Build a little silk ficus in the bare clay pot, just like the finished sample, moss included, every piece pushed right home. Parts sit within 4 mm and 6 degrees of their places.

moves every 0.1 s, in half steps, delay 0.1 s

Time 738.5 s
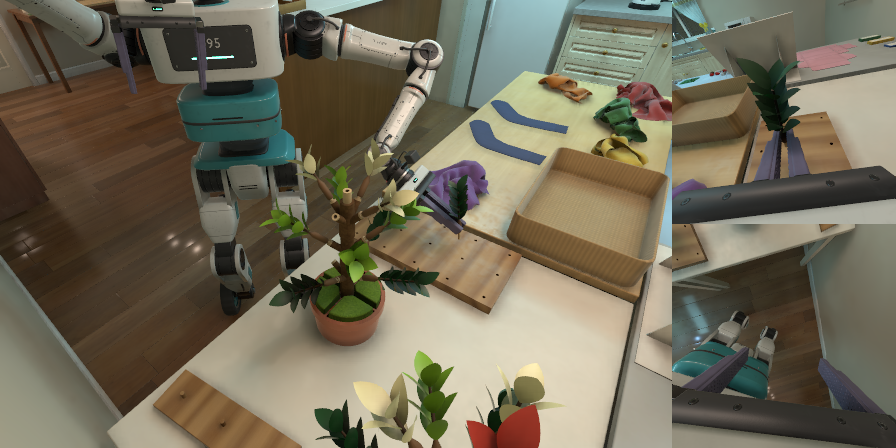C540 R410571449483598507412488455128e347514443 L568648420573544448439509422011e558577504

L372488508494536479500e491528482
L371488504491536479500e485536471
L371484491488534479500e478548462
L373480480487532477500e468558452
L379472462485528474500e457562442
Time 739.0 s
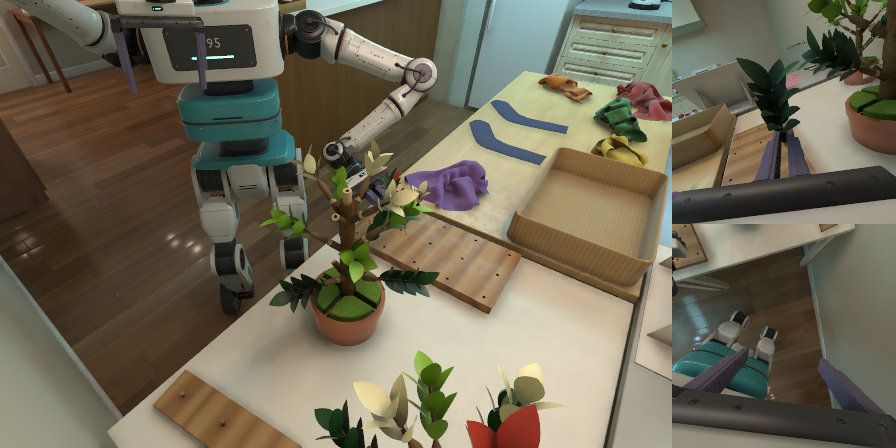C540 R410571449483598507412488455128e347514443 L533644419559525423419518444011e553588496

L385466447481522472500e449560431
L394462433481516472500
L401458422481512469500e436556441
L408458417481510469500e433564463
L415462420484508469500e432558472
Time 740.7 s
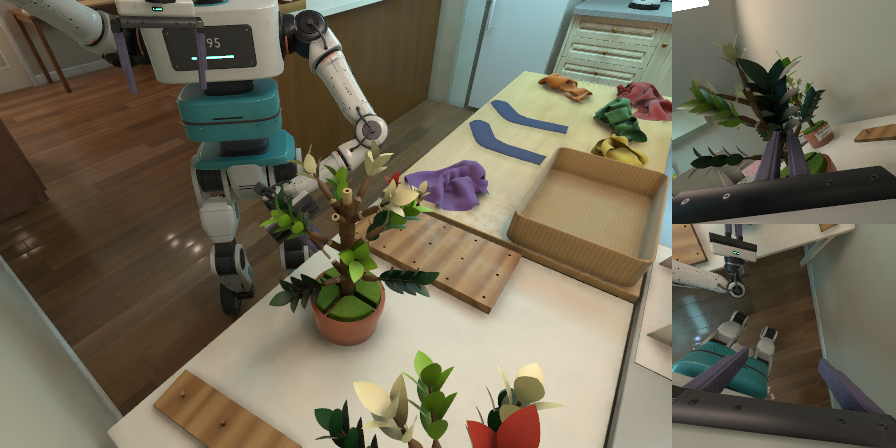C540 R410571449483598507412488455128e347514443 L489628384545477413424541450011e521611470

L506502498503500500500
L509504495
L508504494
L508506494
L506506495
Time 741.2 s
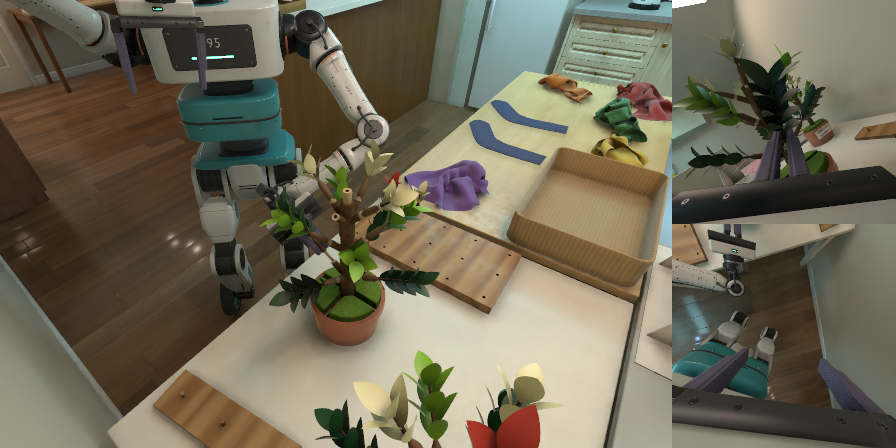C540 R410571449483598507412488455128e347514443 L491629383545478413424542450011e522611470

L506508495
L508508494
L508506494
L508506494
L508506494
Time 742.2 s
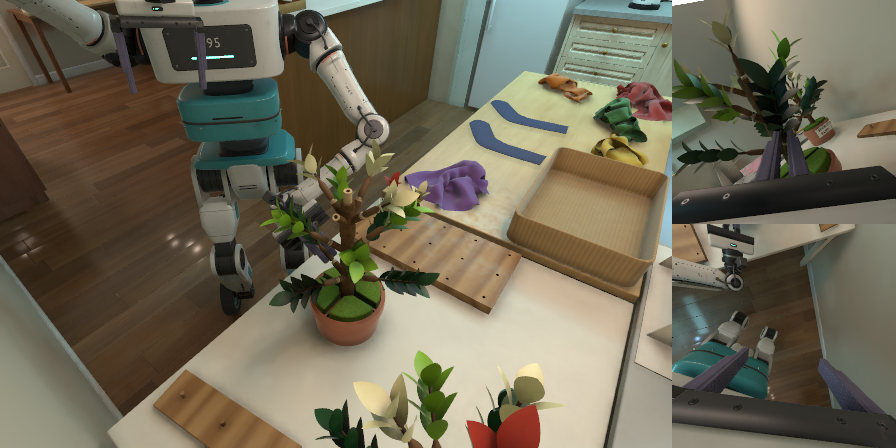C540 R409571449483598507412488455128e347514443 L495631380545478413424542450011e523611471

hold
hold
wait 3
L500502500500500500514
hold
hold
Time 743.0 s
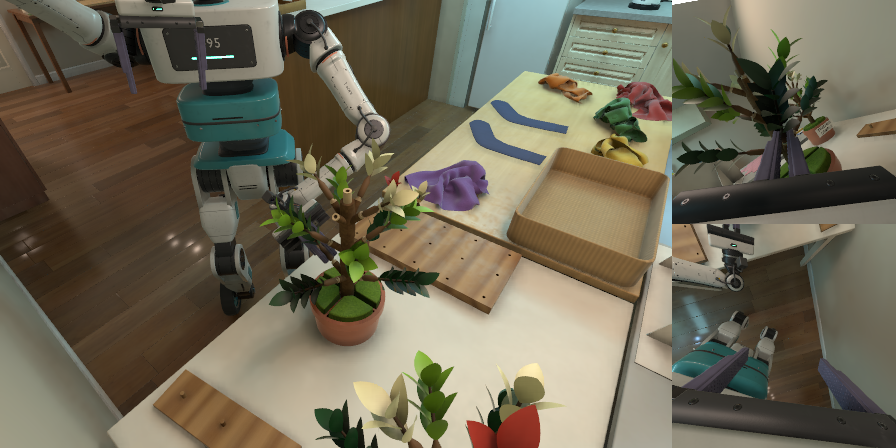C540 R410571449483598507412488455128e347514443 L495631380545478413424542450011e523611471

hold
hold
hold
hold
hold
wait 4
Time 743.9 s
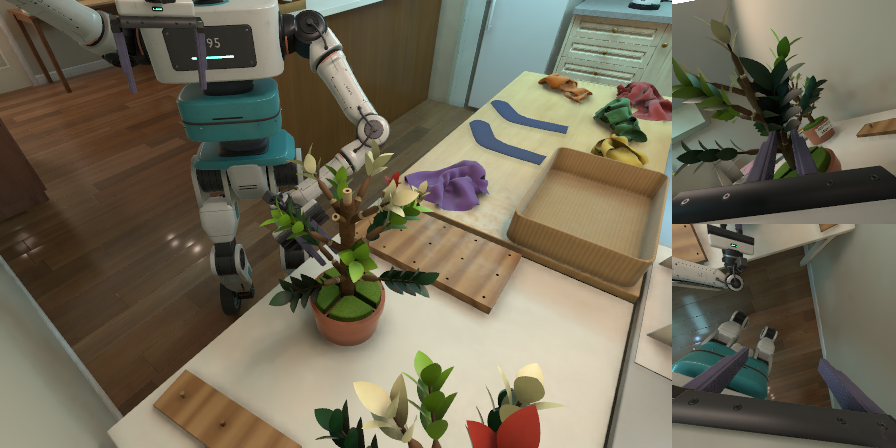C540 R410571449483598507412488455128e347514443 L495632380545479413424542450025e523611471

L489504516
L483514536501502502500
L488530560514510505500
L504546573528520506500
L518554575539532508500e595452563
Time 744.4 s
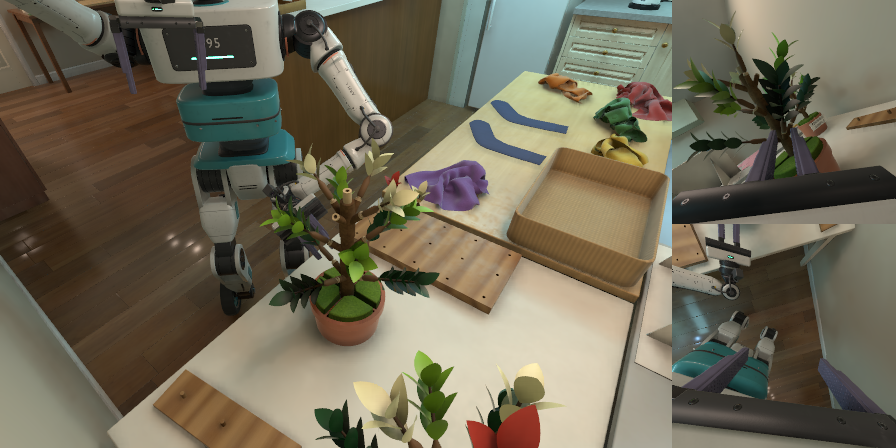C540 R410571449483598507412488455128e347514443 L493638392538489408419544461025e529611478

L525556574546538510507e607424569
L529554579550538512500e603406580
L528552588551536513500e590396590
L526548599553534512500e575388599
L528544610553532512500e555386607
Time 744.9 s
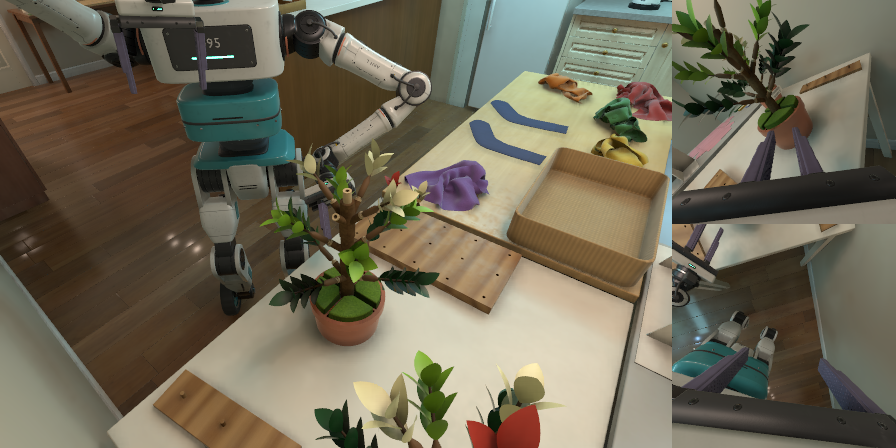C540 R410571449483598507412488455128e347514443 L500652415504536407410541512032e555586500

L528538618550526512500
L526532622546522510500
L523526624540520509500
L521522625536518510500
L521516625531514511500
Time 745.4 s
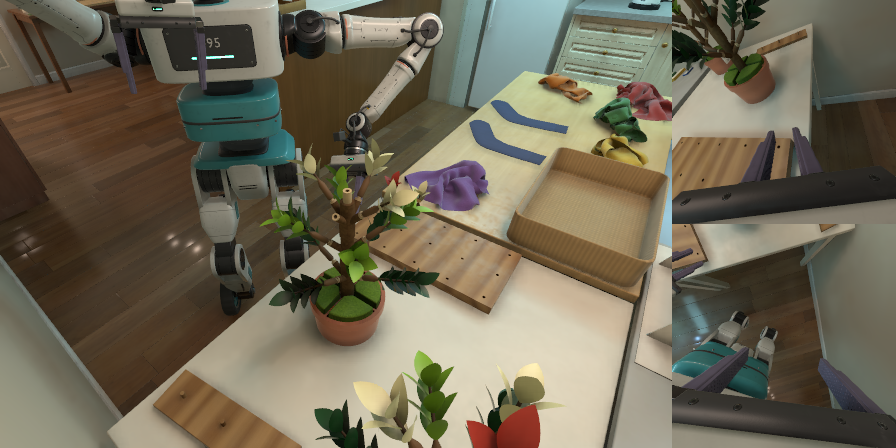C540 R410571449483598507412488455128e347514443 L506660448482569430412521543032e559559528

L526510624529512511500
L535506620524508512500
L548506614520502512500
L569506598515496509500e410508661
L585506580508490507500e411524627
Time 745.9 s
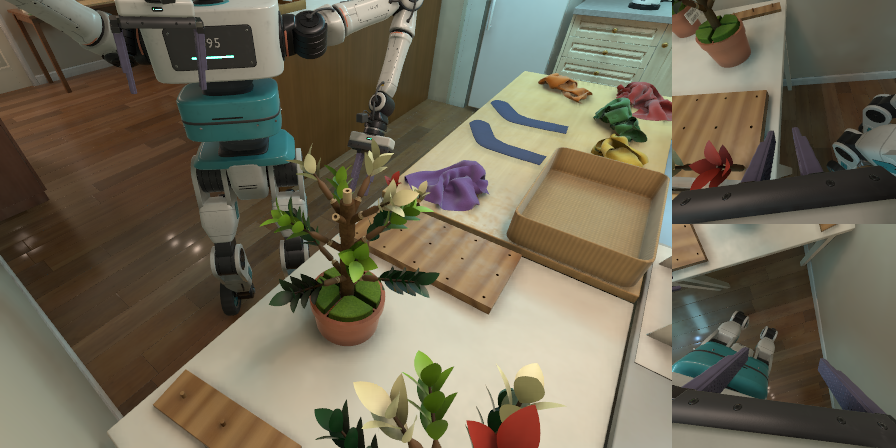C540 R410571449483598507412488455128e347514443 L518662479472579446413503549032e544549561

L601502548500484503500e430532585
L615502517494480499500e457540549
L618498482488476501500e483552521
Re498498501 L610494452482474504500e498562504
L585490434479474506500e505562496
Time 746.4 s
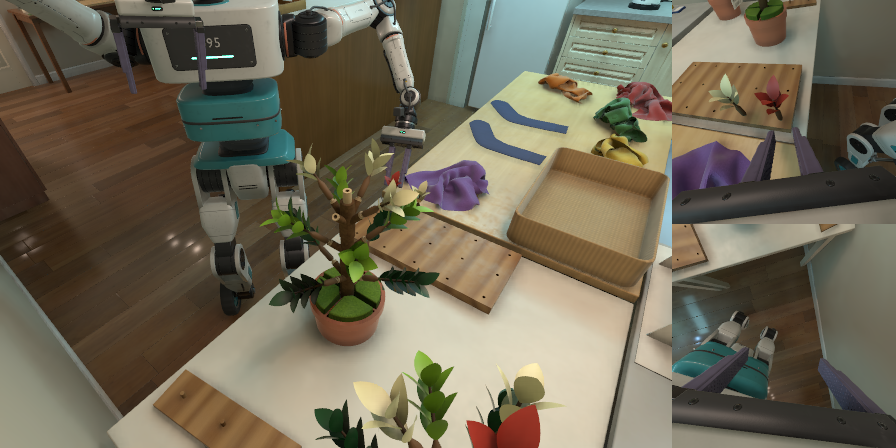C540 R410571449483598507412488455128e347514443 L548661480481574435405503531032e534562574

L556488429479478509500e507560489
L533490439483482508500
L517492454486486505500
L509496473491490505500
L505498486
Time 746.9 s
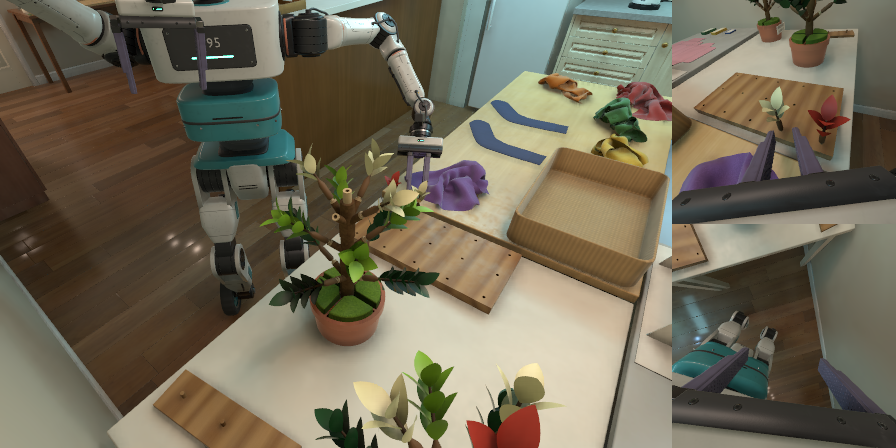C540 R410571449483598507412488455128e347514444 L557659466487562423401500516032e535573571

L501500494498498501500
hold
hold
hold
L501508489
L501516479500500497500
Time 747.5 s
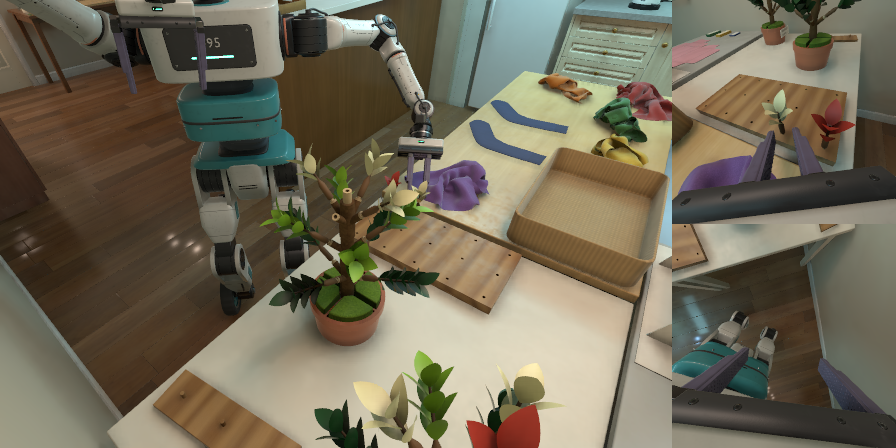C540 R410571449483598507412488455128e347514444 L557659465488561422401499515032e536574570

L499520473
L498520474
L497518477500502500500
L498514481
L499510488
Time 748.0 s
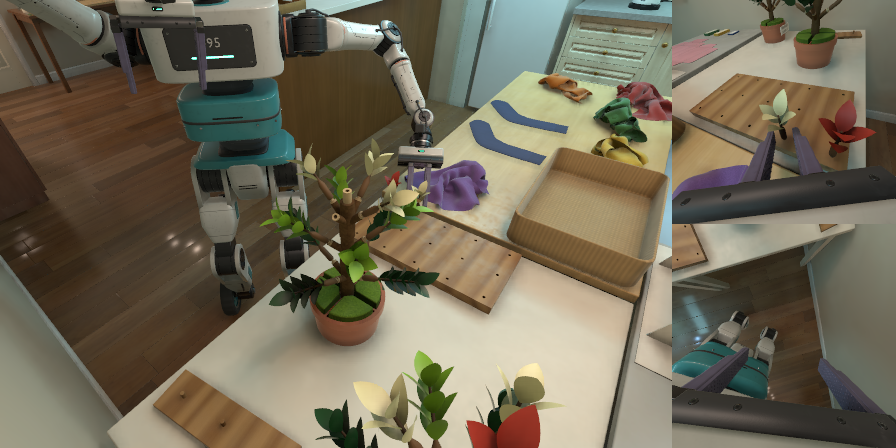C540 R410571449483598507412488455128e347514444 L557664458488561422401500516032e540578565

L498506494
hold
hold
L500500500500500500468
hold
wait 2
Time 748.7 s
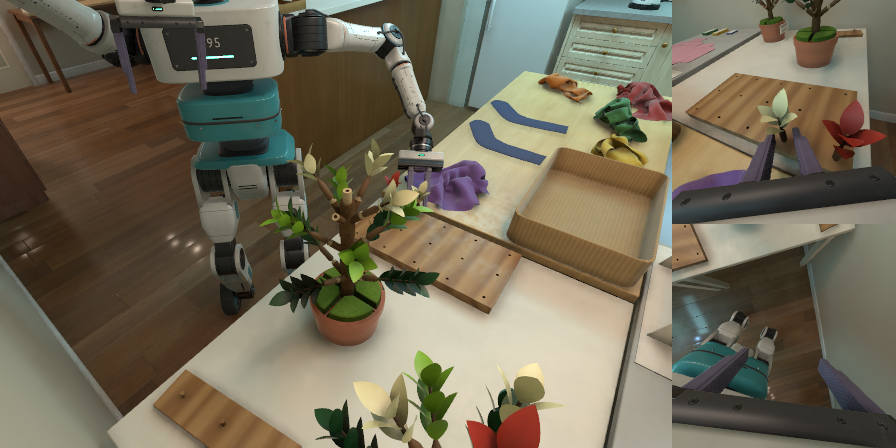C540 R410571449483598507412488455128e347514444 L556665457488561422401500516032e540578564

hold
hold
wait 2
L500494500
L500484500
L500472500
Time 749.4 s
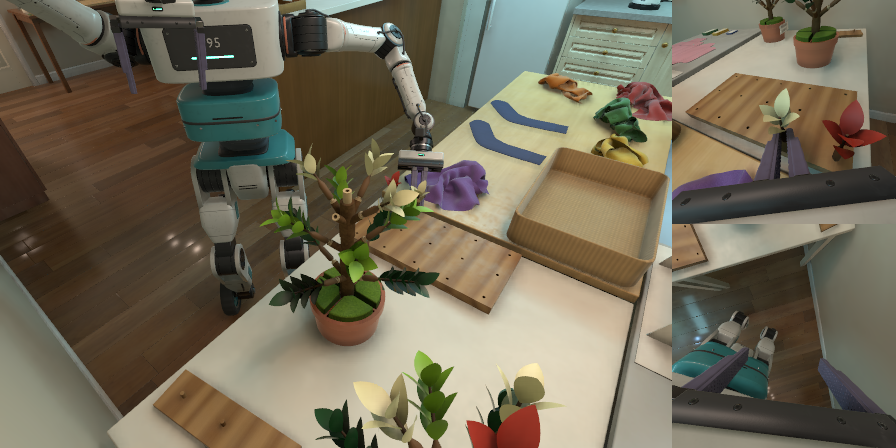C540 R410571449483598507412488455128e347514444 L556664457488561422401500516011e540577565

L501462494499500498500
L508444468494496495500e506474501
L515426438488490491500e513478490
L511420416485488487500
L502422408485486484500
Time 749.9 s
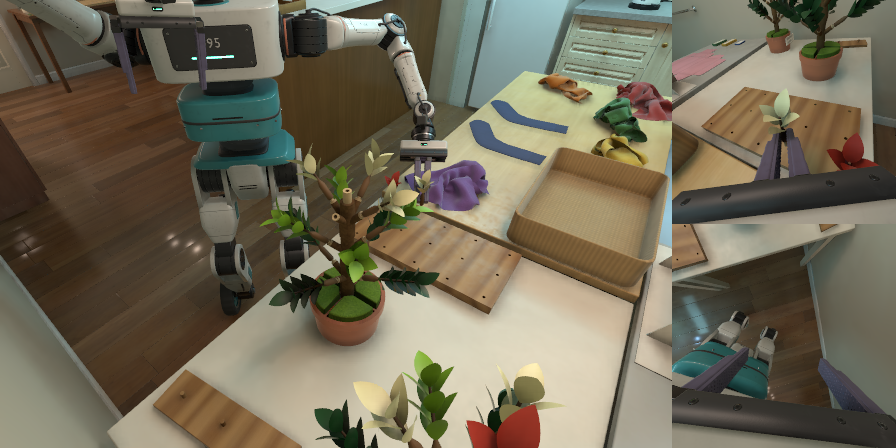C540 R410571449483598507412488455128e347514444 L558649448494558418401506511011e544569562

L493422407486486485500
L487420409487488487500
L485416413493490488500e537436423
L482416415496490488500e528452432
L483418422499492488500e520468441
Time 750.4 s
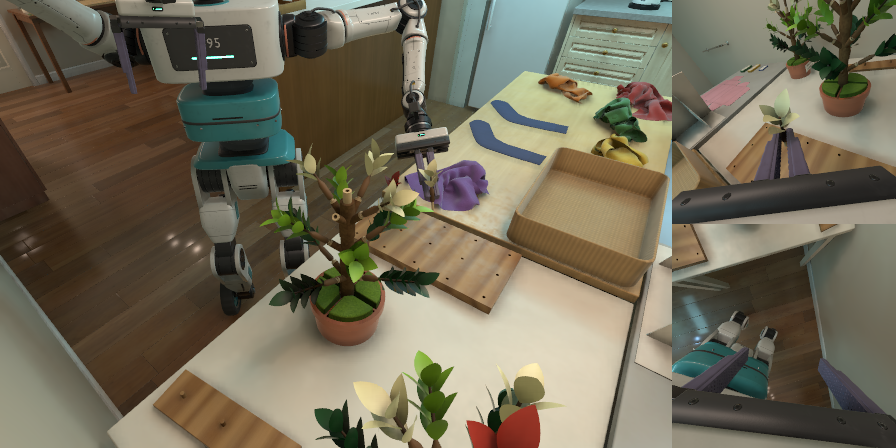C540 R410571449483598507412488455128e347514444 L556627423511549414402519499011e555553543

L485418428503494490500e515480451
L485416428505496491500
L482412425507498489500
L481406426511498491500
L476404430512498493500
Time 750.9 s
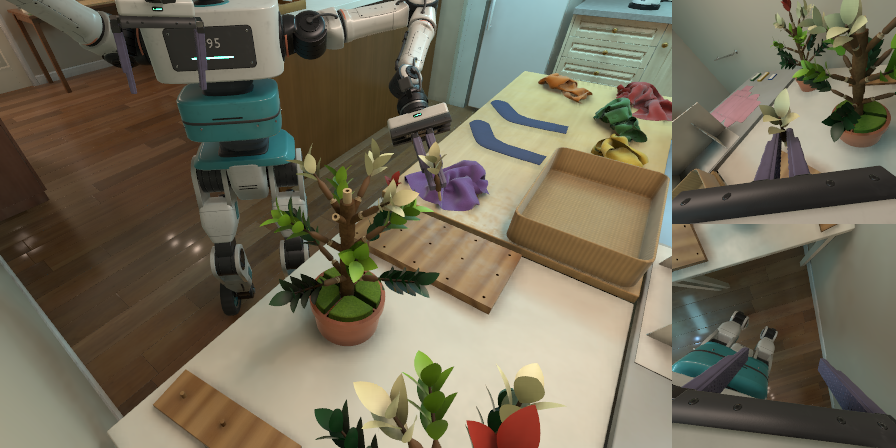C540 R410571449483598507412488455128e347514444 L551605403520552417404529496011e559554527

L470406432515500493500
L465408436518502494500e497574363
L456414440524504494500
L446418441525504493500
L433434440528502494500
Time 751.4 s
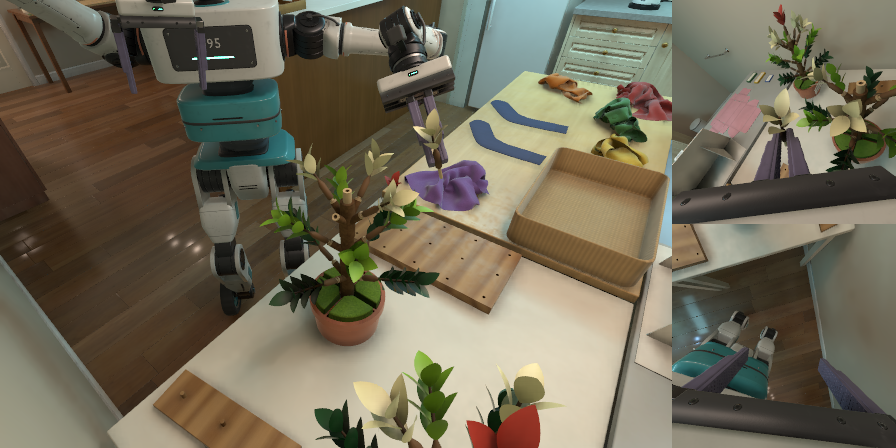C540 R410571449483598507412488455128e347514444 L541580385520565427406534504011e556569490

L421450437531502494500
L411476438534502494500
L405504440532502495500
L403530444528502496500
L405550450527502499500
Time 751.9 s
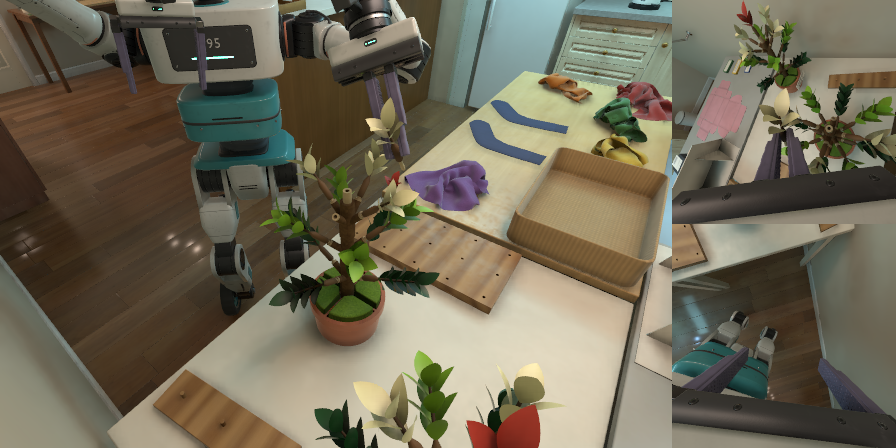C540 R410571449483598507412488455128e347514444 L517573369522584450408534517011e530560454

L414558461524502499500
L428556470520502500500
L446546479513500500500
L463532488508500501500
L478520494506500501500
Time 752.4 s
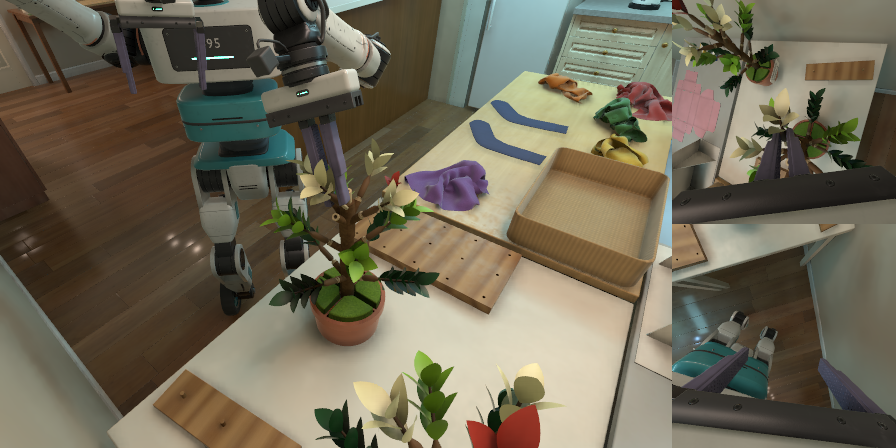C540 R410571449483598507412488455128e347514444 L498586360522592467408531524011e511558443

L489512496
L493506498503500500500
hold
hold
hold
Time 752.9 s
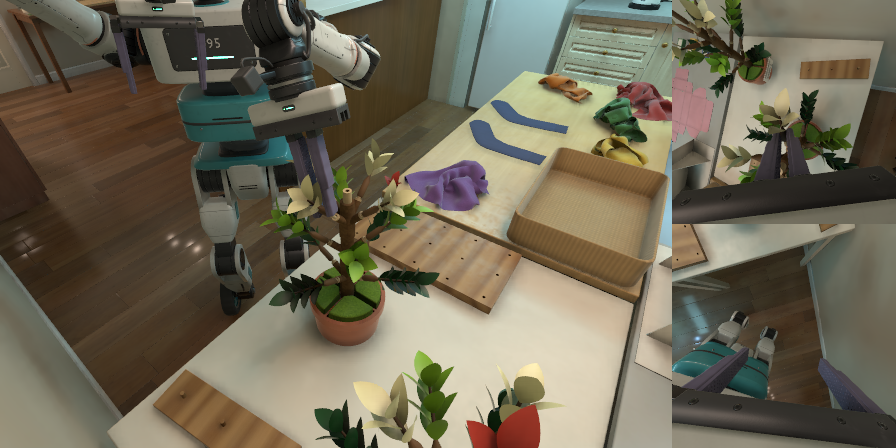C540 R410571449483598507412488455128e347514444 L495589360522593469408530525011e509558442

L501500502497500500500e511500504
L499500506496502501500e521500507
L497500510496504501500e521508507
L496502508496504501500
L496502505497502500500
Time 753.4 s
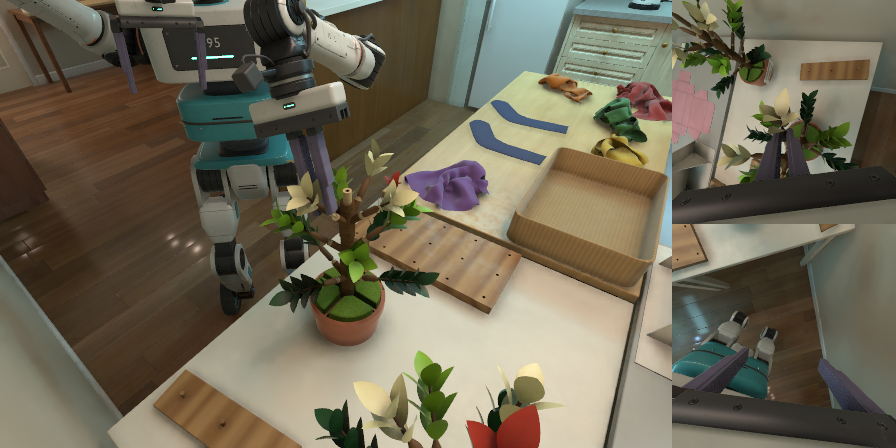C540 R410571449483598507412488455128e347514444 L495589361521592466408531526011e513560444

hold
L501502502
L504504505
L505508506
L505508506
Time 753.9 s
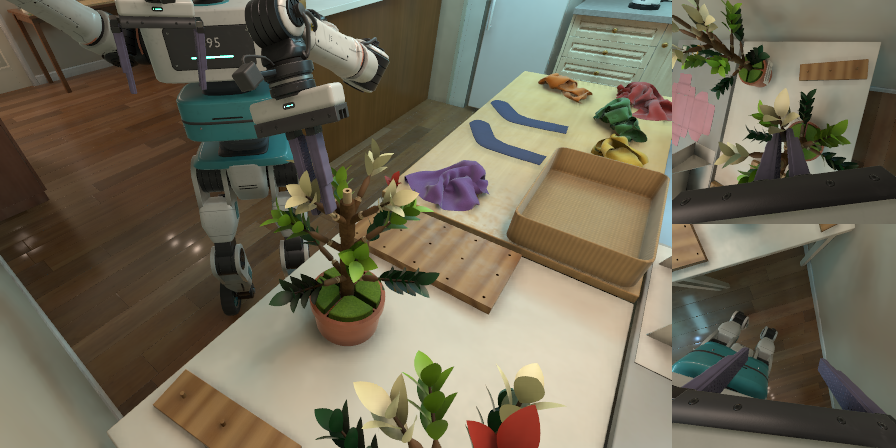C540 R410571449483598507412488455128e347514444 L495589362521591465409531526011e515561444

L504508505
L504508505
L505508506
L505508506
L505510506
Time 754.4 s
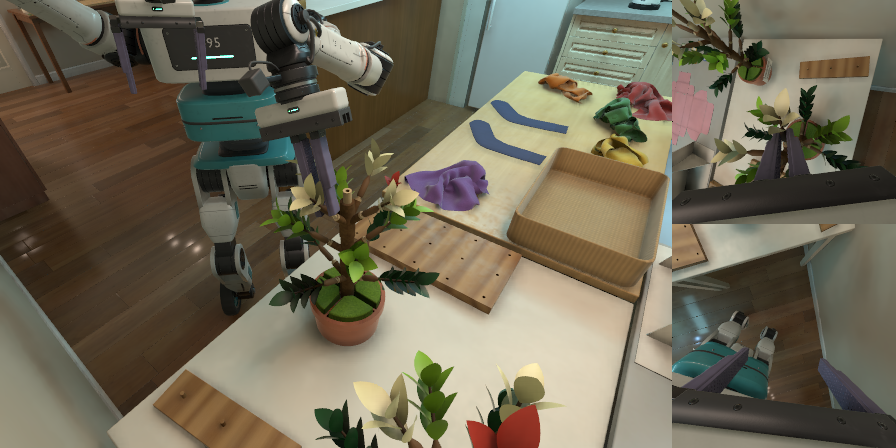C540 R410571449483598507412488455128e347514444 L496592364521591465409531526011e517563446

L505510506
L505508506
L505508506
L504508505
hold
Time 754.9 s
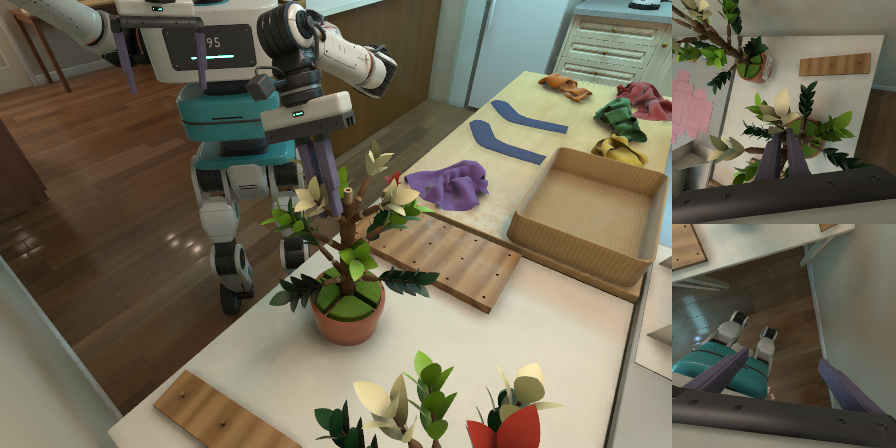C540 R410571449483598507412488455128e347514444 L497594365521591465409531526011e519565447

hold
L502506499500500500514
hold
hold
hold
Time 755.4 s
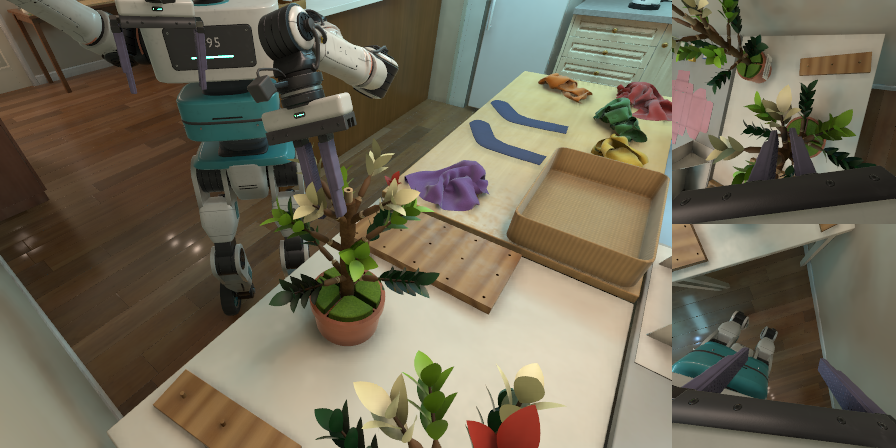C540 R410571449483598507412488455128e347514444 L498594365521591465409531526025e519565447

hold
hold
hold
hold
hold
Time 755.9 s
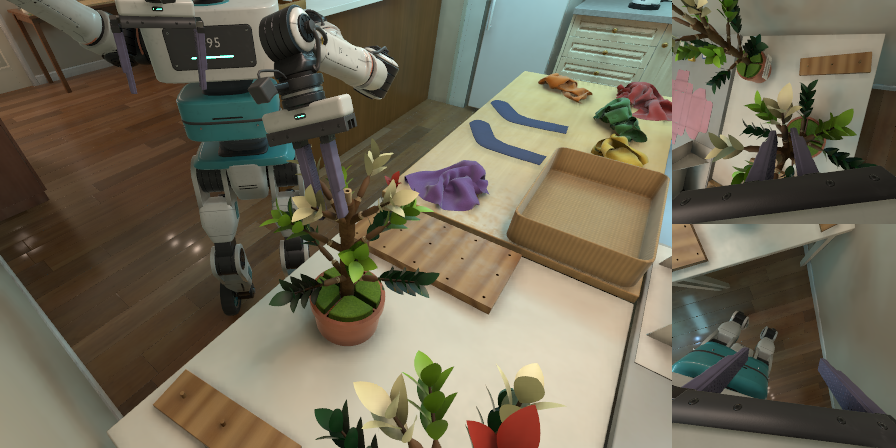C540 R410571449483598507412488455128e347514444 L498594365521591465409531526025e519565447

L495484506
L494464515
Re498500501 L510438525497502500500e520462510
L533418535496504501500e544442527
L548412549495510506500e572430553
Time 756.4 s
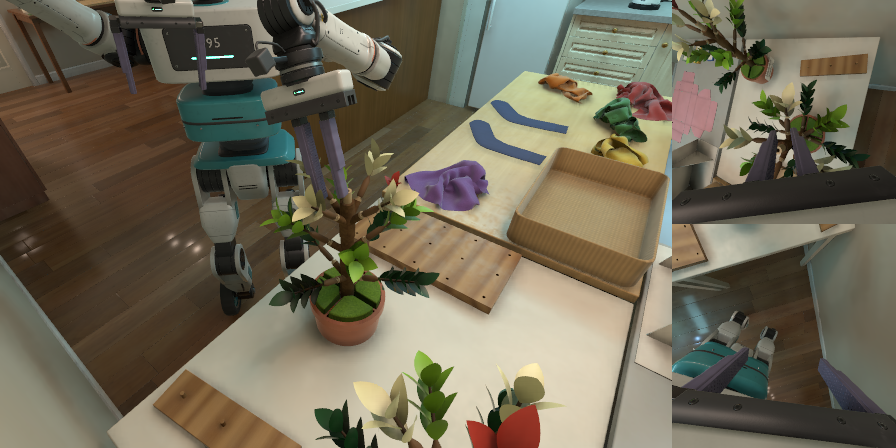C540 R410571449483598507412488455128e347514444 L500582371521590463409532527025e524557450

L553418565495514514507e584436572
L557438583495516516500e587470582
L555462594496518518500e584506589
L557488600498520517500e581522601
L558514604499518518500
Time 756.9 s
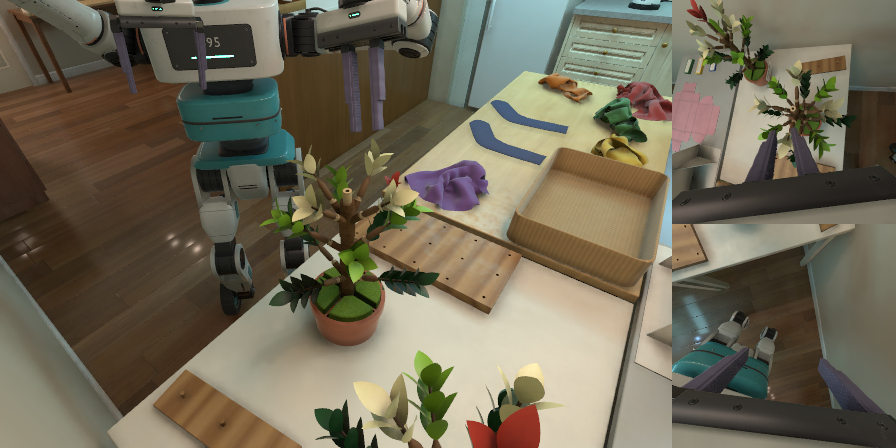C540 R410571449483598507412488455128e347513444 L515568393502590456411521540032e547552473

L557534603501516517500
L553548598501514517500
L551560595502512516500
L550566593502512516500
L547570590501512514500
